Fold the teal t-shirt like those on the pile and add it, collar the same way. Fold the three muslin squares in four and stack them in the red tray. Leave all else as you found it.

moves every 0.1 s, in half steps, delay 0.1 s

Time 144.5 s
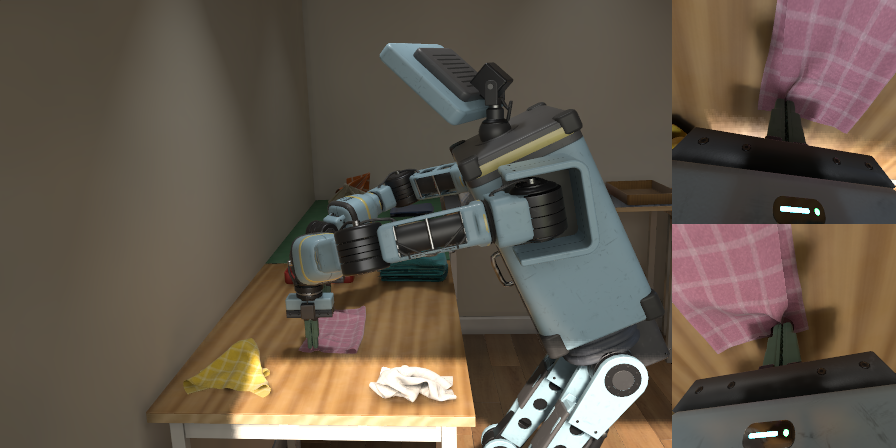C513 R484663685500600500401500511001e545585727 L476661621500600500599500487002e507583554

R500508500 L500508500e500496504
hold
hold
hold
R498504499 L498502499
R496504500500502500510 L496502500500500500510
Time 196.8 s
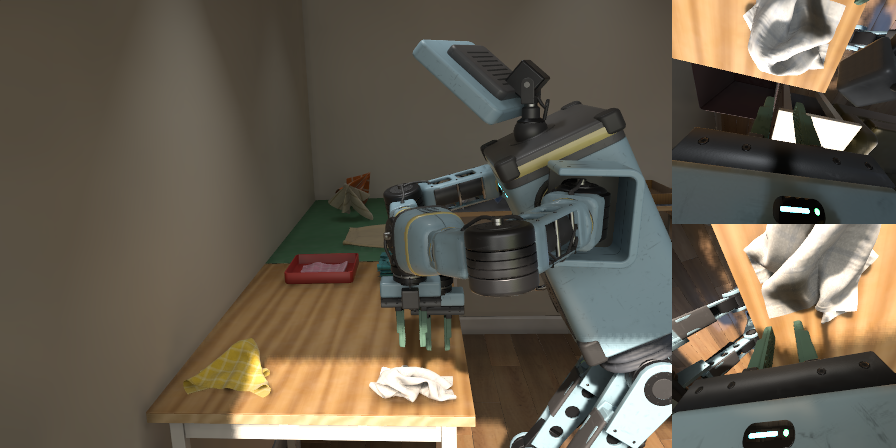C513 R547650573500600500401500512028e539584649 L529628538500600500599500488028e556565466

R503544488 L511508472e530504479
R499536497 L507508481e520504485
R499526502 L502504490e510500494
R500518500 L503504495
R500510500
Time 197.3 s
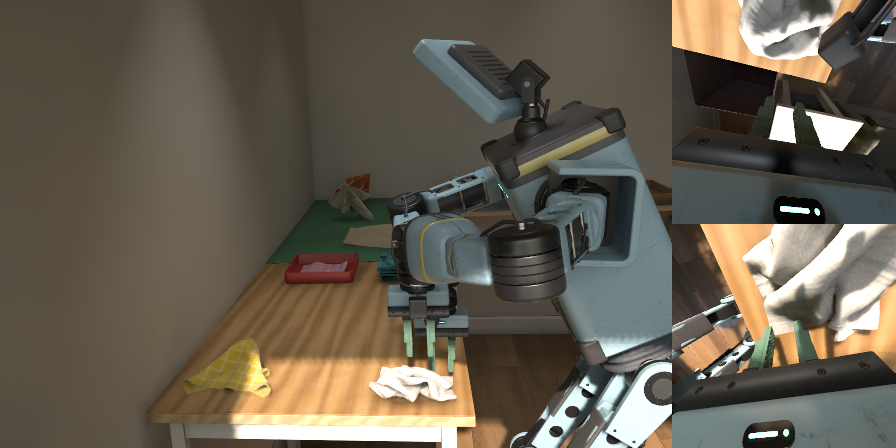C513 R548658571499600499401500512028e540588647 L531630533500600500599500488028e561566462

hold
hold
R499498502500502500500
hold
hold
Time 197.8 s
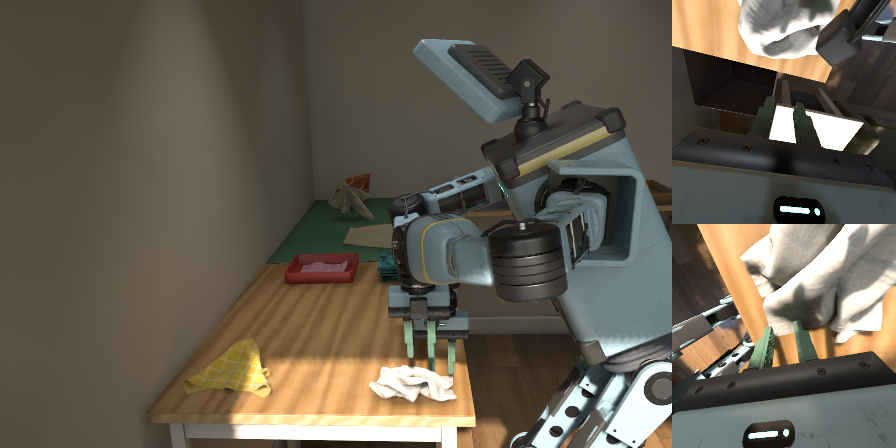C513 R548659572500600499401500513028e540589648 L531630533500600500599500488028e561566462

R500506500
R501512503
R503516504
R503516504
R501516503
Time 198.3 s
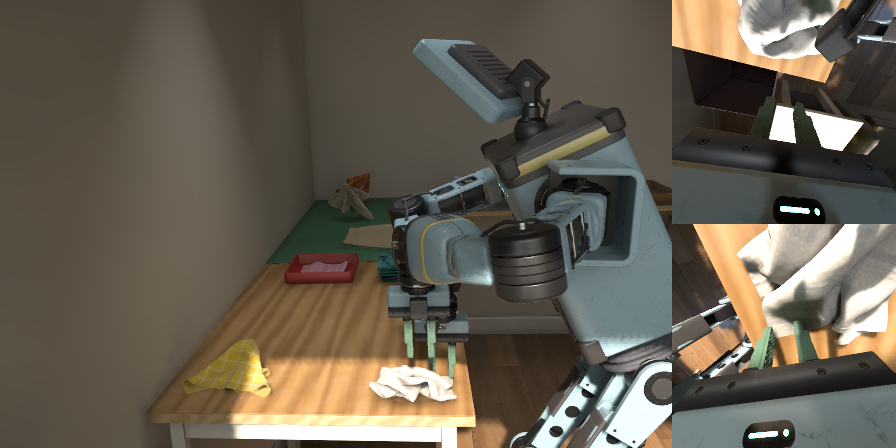C513 R548662572500600499401500513028e541590648 L531630533500600500599500488028e561566462

R499514502
R500508500
R500506500
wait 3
R498506499500500500496
R497506501
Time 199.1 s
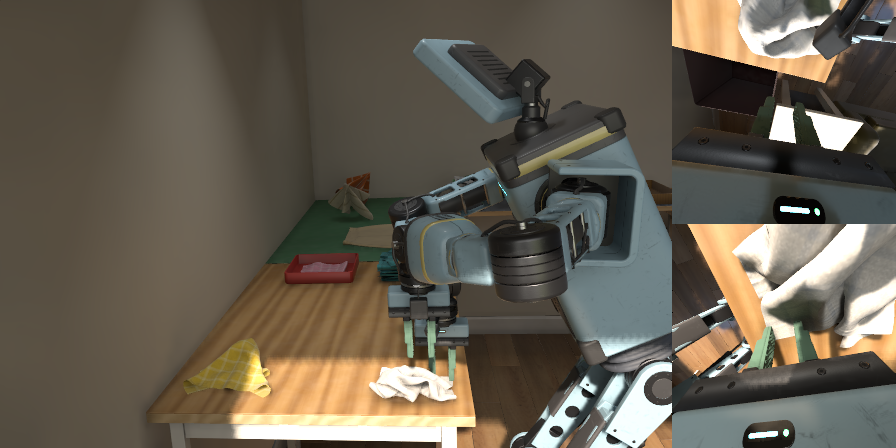C513 R548663572500600499401500513027e541591648 L531630533500600500599500488028e561566462

R496506500500500500493
hold
R497506501500500500496
R497506501
R496506503500500500495
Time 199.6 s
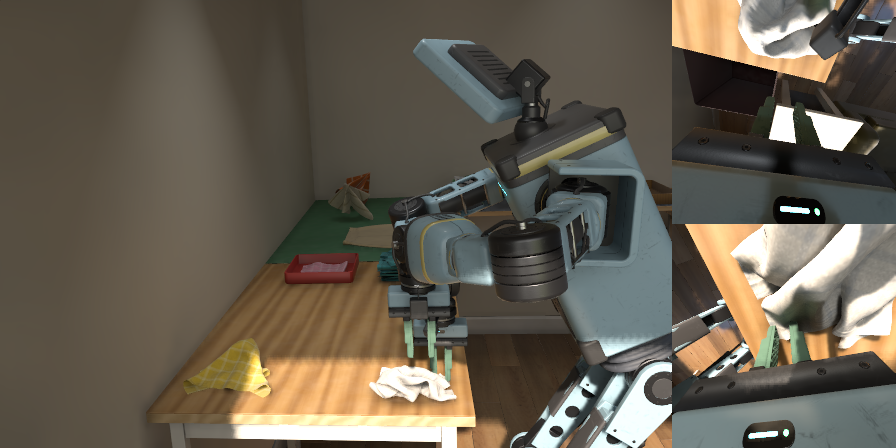C513 R547663572500600499401500513017e541591648 L531630533500600500599500488028e561566462

R495506502
R496506503500500500497
R496506503
R497506501500500500497
hold
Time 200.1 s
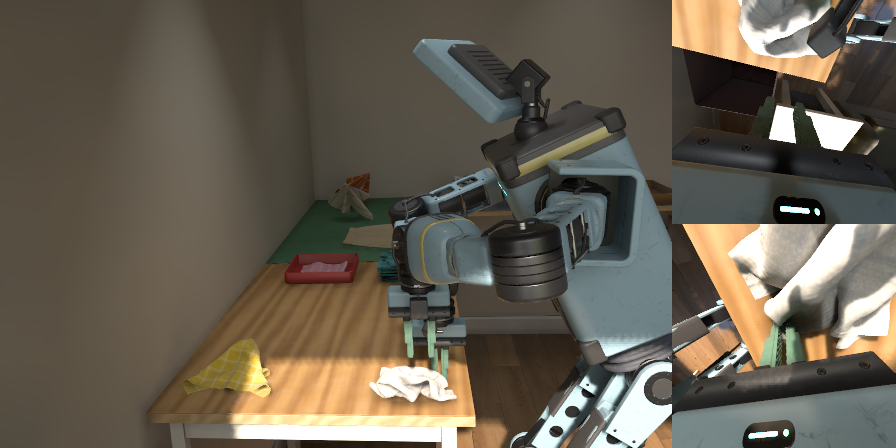C513 R547663572500600499401500513002e541591648 L531630533500600500599500488028e561566462

R497506501500500500505
R497506501500500500495
hold
R499506502
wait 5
R498494504e496488500
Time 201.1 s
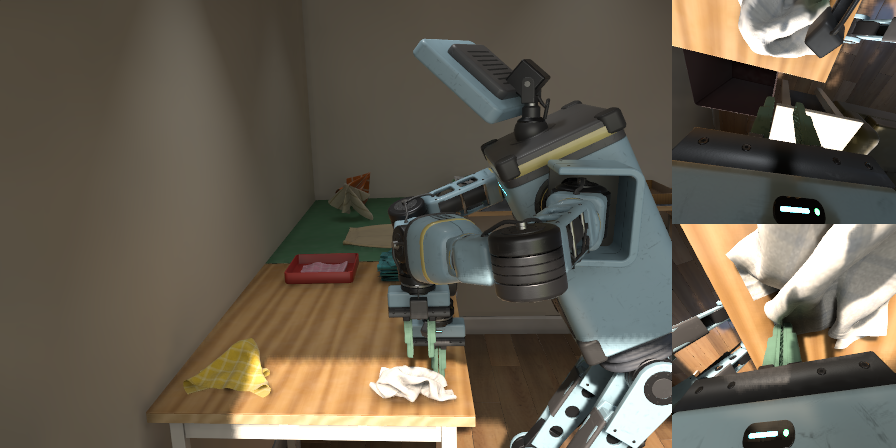C513 R546663572500600499401500513002e541591648 L531630533500600500599500488028e561566462

R497478505
R495460506
R493450510
R488448516 L500500500
R481448522
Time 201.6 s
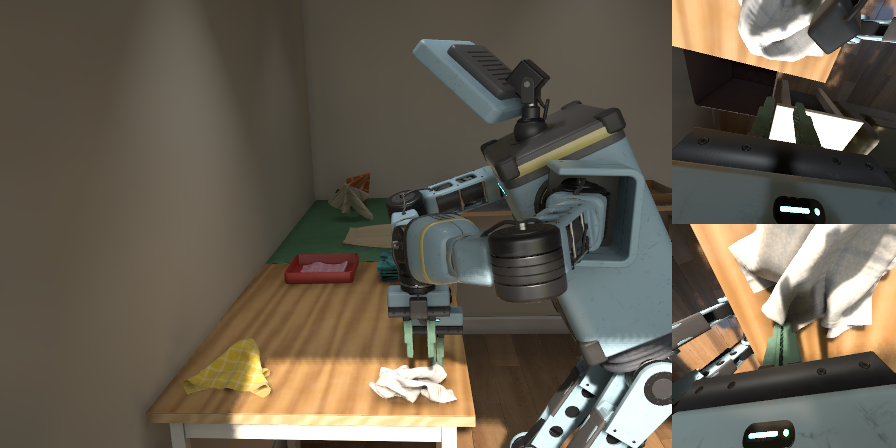C513 R545654574500600499401500513002e539585652 L531630533500600500599500488028e561566462

R476450526
R474452527
R475456530
R475458528
R475464528
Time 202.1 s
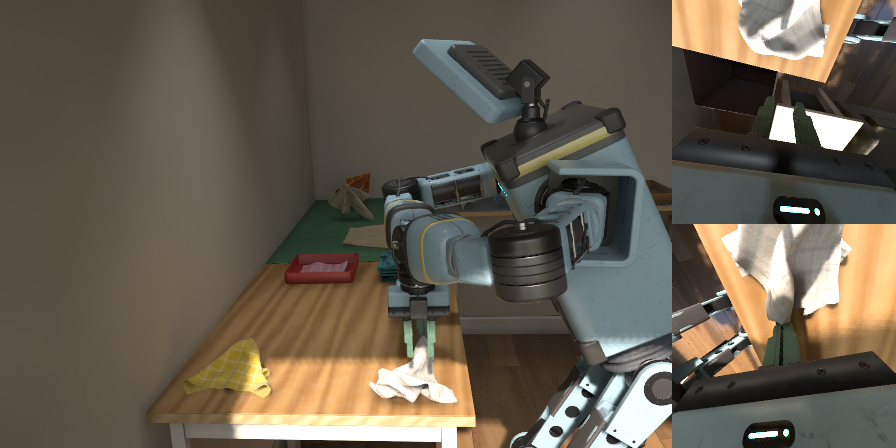C513 R538642582500600499401500513002e537578660 L531630533500600500599500488028e561566462

R478468527
R483476523e499478521
R486484515
hold
hold
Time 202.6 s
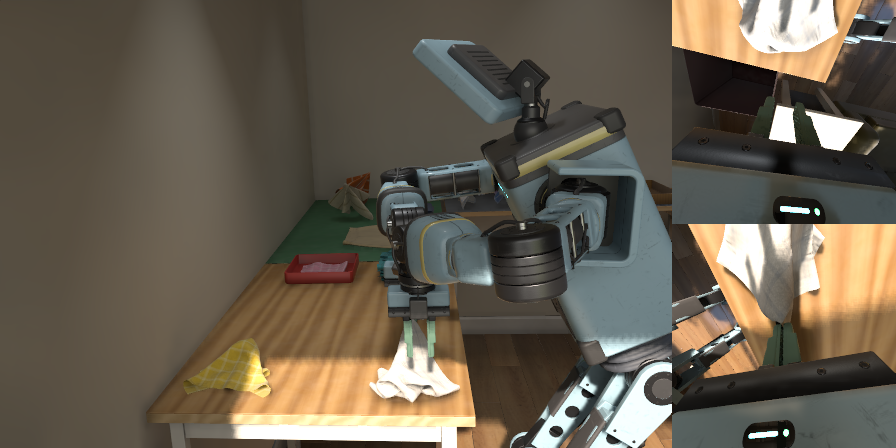C513 R534635588500600499401500513002e537573665 L531630533500600500599500488028e561566462

R500500500
hold
hold
R497486507
R493470514
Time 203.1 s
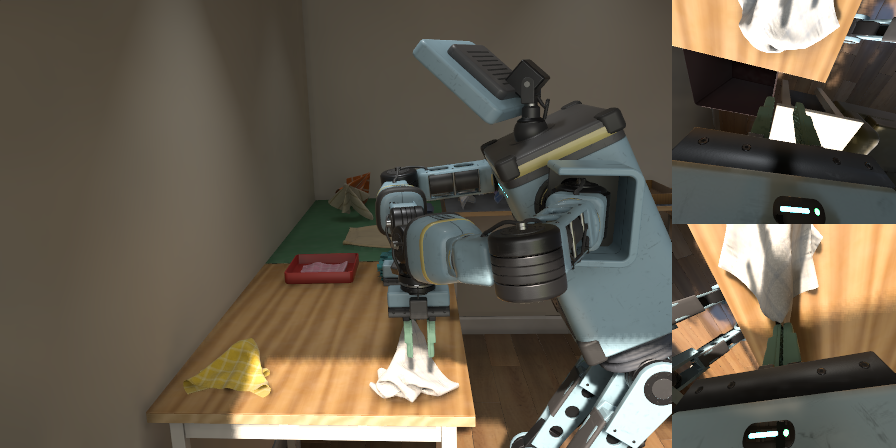C513 R534635588500600499401500513002e537573666 L531630533500600500599500488028e561566462

R487452523
R484440528500498500500
R485434532
R484434534
R481434535
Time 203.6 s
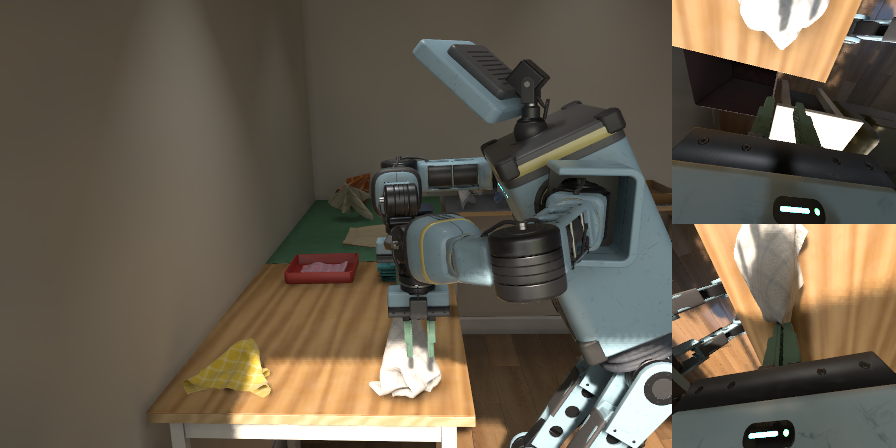C513 R530620595500600499401500512002e538565673 L531630533500600500599500488028e561566462

R483434536e508460530
R483434536499500502500e510458531
R482434538501500503500
R482434542501500503500
R480434546500500504500
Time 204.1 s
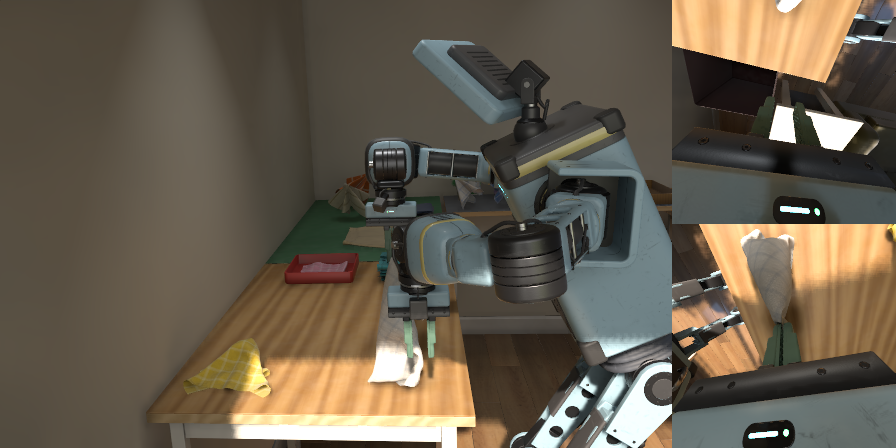C513 R525601605498600499401499512002e540555682 L531630533500600500599500488028e561566462

R479434550501500507500
R479434548
R480434546502500505500
R484436543501500507500e523450531
R486436538501500507500e529442527
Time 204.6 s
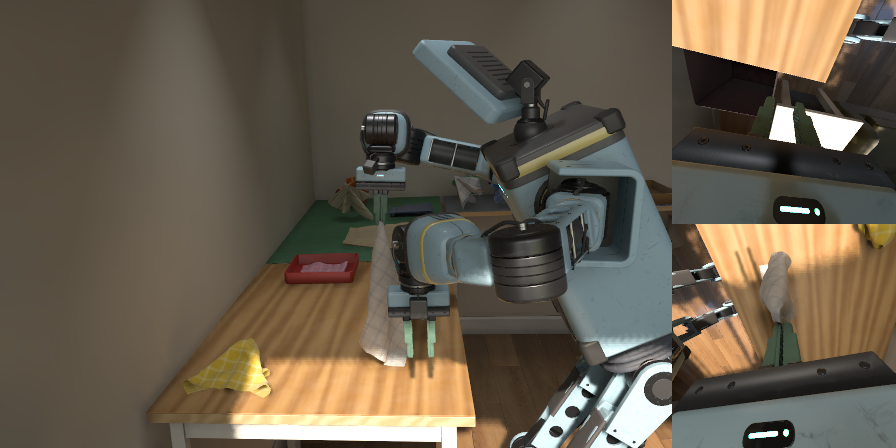C513 R519583618493600500401493512002e546545691 L531630533500600500599500488028e561566462

R489434532499500506500e524452518
R490438526501500507500e523458513
R490440522502500510500e528448511
R494446517500500509500e525454508
R496452513501500507500e519470507
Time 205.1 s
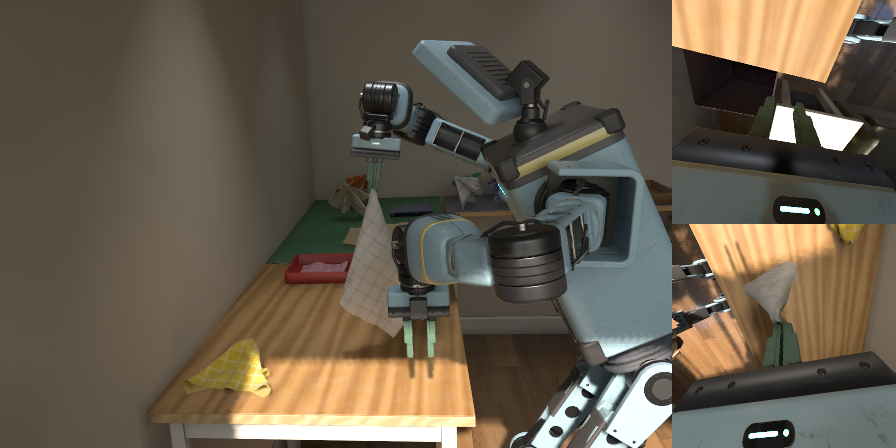C513 R516566626486599501402486512002e553532695 L531630533500600500599500488028e561566462

R497466512500500504500
R497476505500500504500
R499488502
hold
hold
